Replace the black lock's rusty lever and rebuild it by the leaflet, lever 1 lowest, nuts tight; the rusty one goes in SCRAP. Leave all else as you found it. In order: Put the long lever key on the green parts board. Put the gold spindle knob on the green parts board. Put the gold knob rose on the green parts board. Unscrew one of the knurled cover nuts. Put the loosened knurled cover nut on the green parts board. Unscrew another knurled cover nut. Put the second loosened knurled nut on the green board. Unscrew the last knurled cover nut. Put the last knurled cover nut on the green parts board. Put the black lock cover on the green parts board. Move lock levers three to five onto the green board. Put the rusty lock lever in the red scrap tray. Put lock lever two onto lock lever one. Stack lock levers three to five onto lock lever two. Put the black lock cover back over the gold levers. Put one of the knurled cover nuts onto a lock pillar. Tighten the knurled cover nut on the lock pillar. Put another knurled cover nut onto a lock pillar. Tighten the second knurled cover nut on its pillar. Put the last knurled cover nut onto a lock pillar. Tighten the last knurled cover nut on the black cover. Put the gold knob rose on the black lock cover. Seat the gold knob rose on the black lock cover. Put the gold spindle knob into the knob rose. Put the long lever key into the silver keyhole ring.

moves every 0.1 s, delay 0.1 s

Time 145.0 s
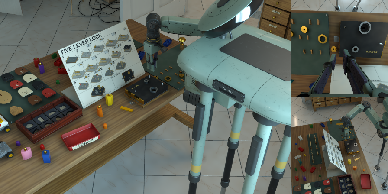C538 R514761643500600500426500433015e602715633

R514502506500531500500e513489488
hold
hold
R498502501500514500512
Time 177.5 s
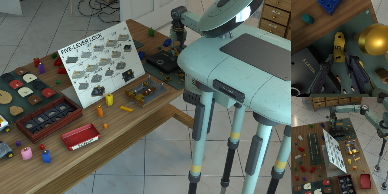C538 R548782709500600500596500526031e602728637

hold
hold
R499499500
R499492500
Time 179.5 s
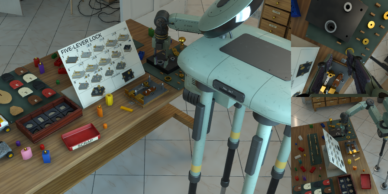C538 R522763650500600501594500465042e609710628

R470498440499519500500e481494510
R472498443499518501500e478499513
R474499447499517501500e475502515
R478501455499515501500e474502514
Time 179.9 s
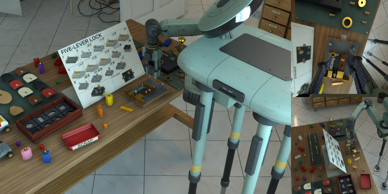C538 R510762624500600501579500439042e599705631

R482506465499511500500e477500511
R487515476499507501500e483501508
R493525486499504500500e490506507
R497530494
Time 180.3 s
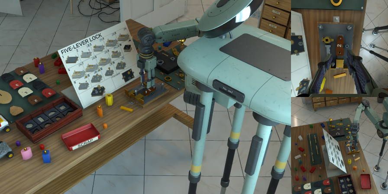C538 R505766613500600501572500431042e593705634

R499530498
R499523500
R500515500500500501500
R500507500
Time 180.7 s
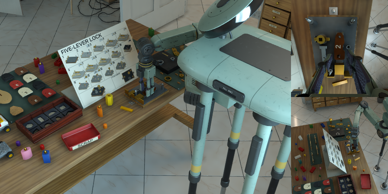C538 R504777612501600500571500430042e590708637

hold
hold
R500500500500500500480
hold
hold
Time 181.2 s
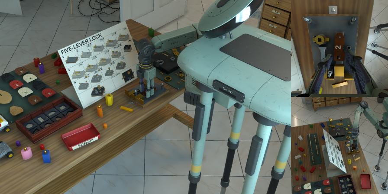C538 R504778612500600500571500430041e591709637

hold
hold
hold
hold
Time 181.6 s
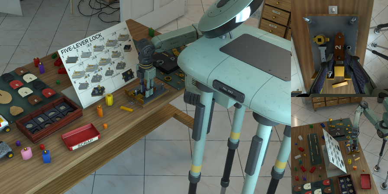C538 R504778612500600500571500430032e591709637

hold
hold
hold
R500496500
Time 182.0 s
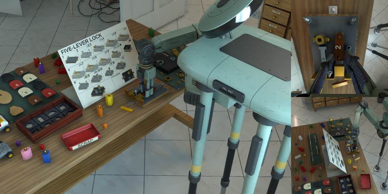C538 R504778612500600500571500430031e591709637

R500487500
R499476500
R499466500500499500500
R496466496500495500500
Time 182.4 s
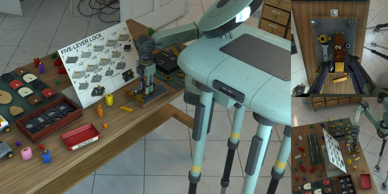C538 R504771612500600500571500430031e591707636

R490473490500488500500
R480483481500478500500e471499510
R470491472500466500500e455505516
R463497464500458500500e442506516
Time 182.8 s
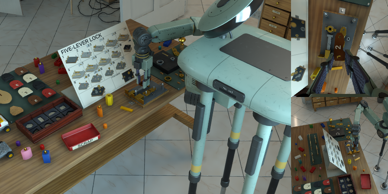C538 R498761606500600500586500448031e586703636

R458499459500452500500e432507513
R455498456500449500500e427508508
R455498456499448500500
R454497455499447500500
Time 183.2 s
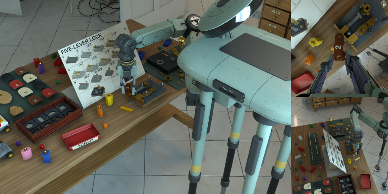C538 R481760589501600500599499515031e559706641

R455497456500448501500
R455497455500447501500
R455498456499447501500e434514478
R455498456499447501500e437515473
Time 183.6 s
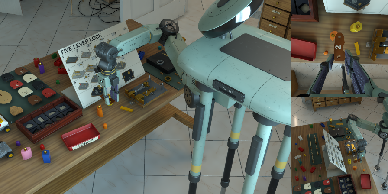C538 R463759570501600500561499580031e528709635

R455498457500449501500e442513468
R456497457500450501500
R460497462500454501500
R466498468499460501500
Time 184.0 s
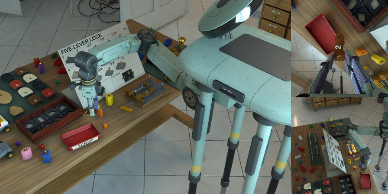C538 R445758551501600500492500600031e503715621

R474499475499469501500
R481501482499478501500e486495482
R488504490500487501500e495491490
R494507496500494501500e499494496
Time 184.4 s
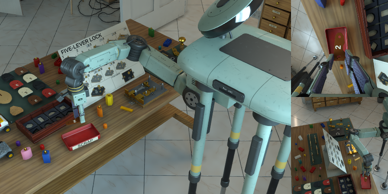C538 R435758541501600500453501588031e492715610

R498510499500498501500
R499509501
R500505501
hold
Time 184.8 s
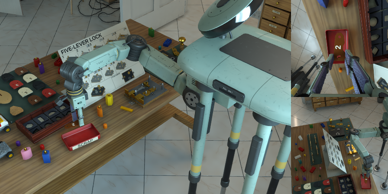C538 R434762541500600500449500586031e492715609

hold
hold
R501506499500499500500
R503515499500497500500
R504528499500496500500
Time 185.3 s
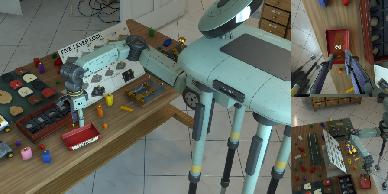C538 R434764540500600500449500586031e492715609

R504535499499497500500
R502536498499498500500
R501530499
R500522500
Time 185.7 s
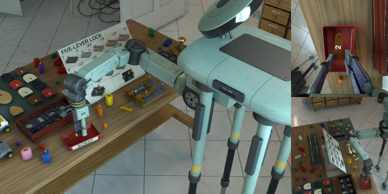C538 R436777540500600500445501584031e491722611

R500515500
R500507500
hold
hold
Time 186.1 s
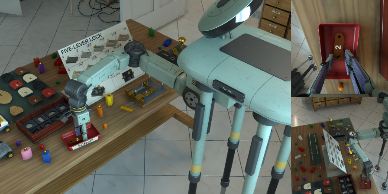C538 R436783540500600500445500584031e491725612

hold
R500500500500500500510
hold
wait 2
R500498500
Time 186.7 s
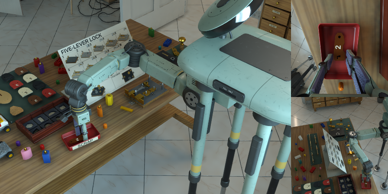C538 R436783540500600500445500584042e491725612

R500491500
R500481500
R500467500
R500456500
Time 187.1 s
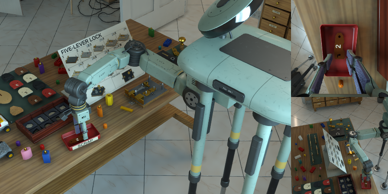C538 R436779540500600500445500584042e491723611

R501454501
R503457503500501500500
R508468509500503500500
R514479516501505500500
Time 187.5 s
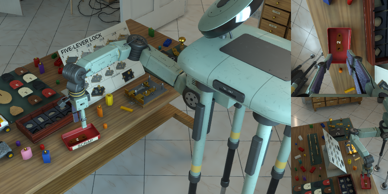C538 R436761541500600499446500584042e493714610

R524491527501508499500e523497524
R533497536500511499500e534501534
R540500545500514500500e545502540
R544500548500515500500
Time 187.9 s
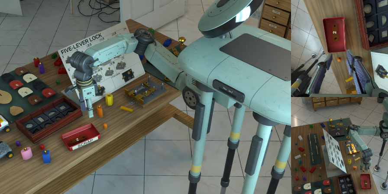C538 R445755551500600500455500589042e502711619

R545500549500515499500
R545501549500515499500
R545501550500515499500
R545500550500515499500e568499521
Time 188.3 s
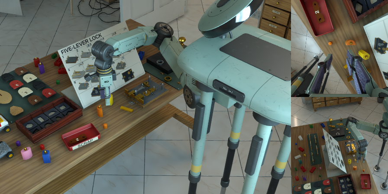C538 R463755571499600500475500597042e525712635

R545500549500515499500e573493514
R546501549500515499500e574497509
R545500549500515499500e570506505
R545500550500515499500e572502497
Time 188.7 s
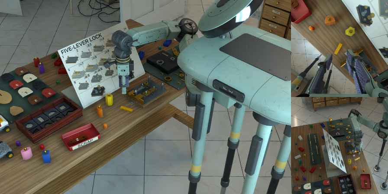C538 R484755595499600500499500600042e562713643

R544500549500515499500e571495489
R545500550500515499500e567499485
R546501550500516499500e563501481
R545501549501515499500e558495476
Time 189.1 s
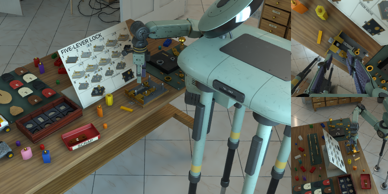C538 R500755613500600499518501598042e584713640

R545500550501515499500e553496474
R544499549501515500500e543505477
R544500549500515500500e536503477
R544500549500515499500e532492474
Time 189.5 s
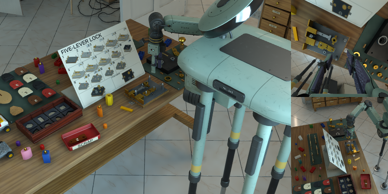C538 R518755634500600500539500592042e607713631

R545500550501515499500e526491476
R544500549501515499500
R545500550501515500500
R544500548501515500500
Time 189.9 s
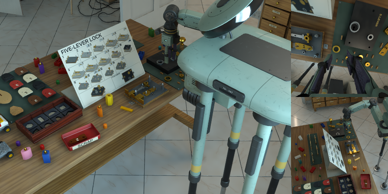C538 R536755655500600499558501581042e618712621

R545500549501515499500
R544500549501515499500
R542501548501515499500
R540501545501514500500
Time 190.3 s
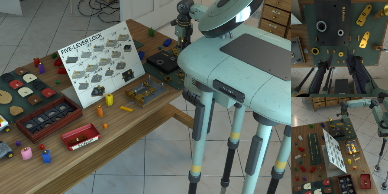C538 R554755675500600499574501567042e622713619

R533503537501511500500
R526506530501509499500
R516516521501506499500
R508527512501503500500
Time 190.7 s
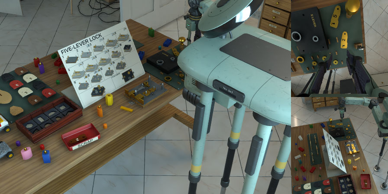C538 R569757691500600499585501553042e621715620

R503539505
R500545502
R499543500500500499500
R499534500
